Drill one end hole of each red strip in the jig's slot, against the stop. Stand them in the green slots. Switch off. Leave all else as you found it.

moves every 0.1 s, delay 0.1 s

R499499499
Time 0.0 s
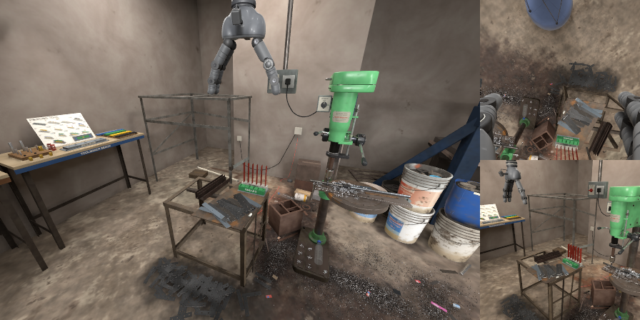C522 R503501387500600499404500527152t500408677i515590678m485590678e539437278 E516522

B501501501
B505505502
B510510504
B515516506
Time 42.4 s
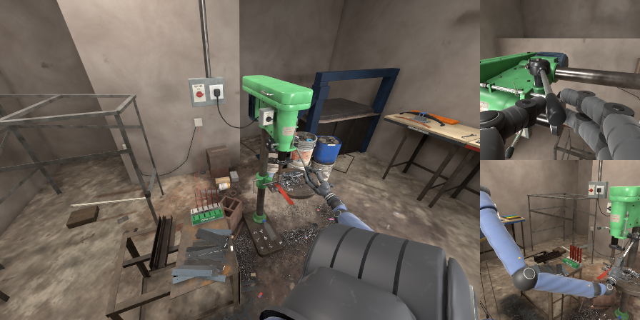C532 R612677494454468583484595528017t500470677i515508678m485511678e631650319 E455532

R498502502t500521492i500490494m500484494
R498502502500500501500t500522492i500490495m500484493
R498502502m500483492
R498503501500500500500i500495498m500482492
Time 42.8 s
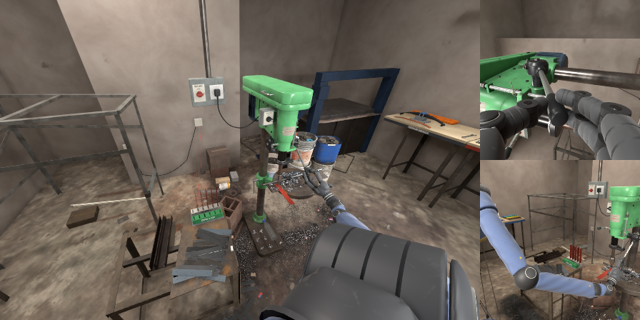C532 R611679495454467582483594528010t500474676i515502674m485509678e629652321 E455532

R499503502
R499504502500500500500i500496499
R498505503
R498506504
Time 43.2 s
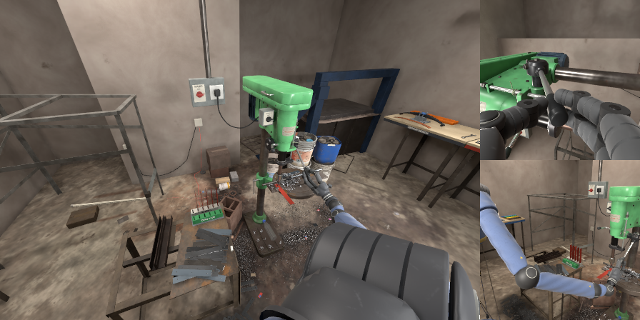C532 R611679496454465582483594530009t500473676i515502674m485508678e627653323 E455532

R498506504499501500500
R498506504i500498499
R498506504499500500500i500496498m500485493
R498506505
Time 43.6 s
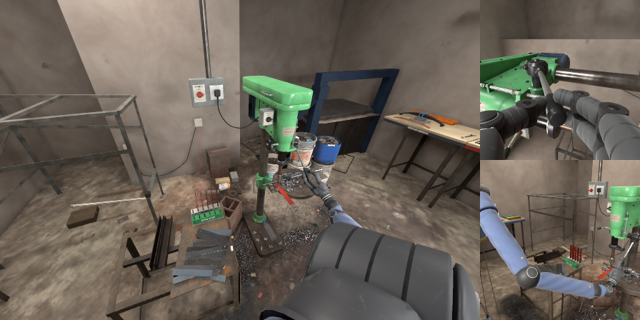C532 R611680497455464582482593531010t500472676i515500674m485507678e625654325 E455532

R498507505499500500500
R498507506
R497507506
R497507506
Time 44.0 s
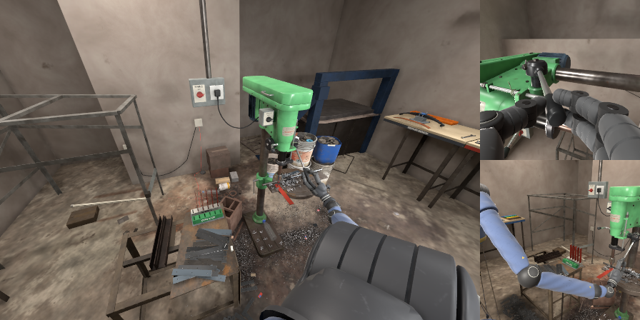C532 R611682498455463581482593532010t500471677i515499674m485506678e623655327 E455532

R498507506498500500500
R497507507499500500500
R497507507
R497507507
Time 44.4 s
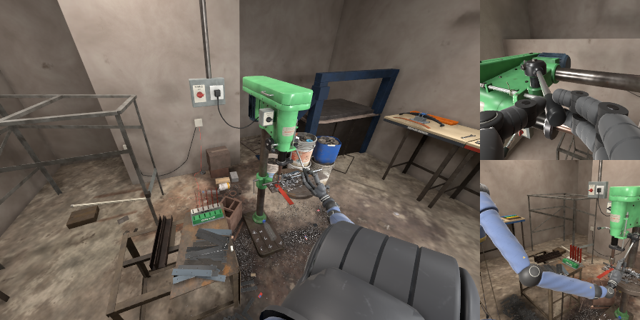C532 R610683499455461581481592534010t500470677i515499673m485506678e620656330 E455532

R497506507
R497507507
R497507507498500500500
R497507508
